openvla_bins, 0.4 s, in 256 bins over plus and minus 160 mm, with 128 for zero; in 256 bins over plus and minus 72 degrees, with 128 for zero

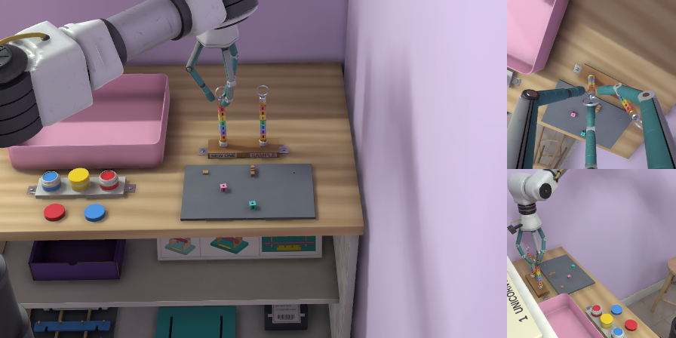R -70 -155 1816, 2 75 66, 100 2 -5, 24, tips 0 -19 199, 16 8 199, -17 8 199. Base. Camera 1231, -2 -75 -66

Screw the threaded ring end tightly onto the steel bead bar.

129 124 124 126 63 71 46 128 128 128 129 128 128 128 129 128 128 128 128
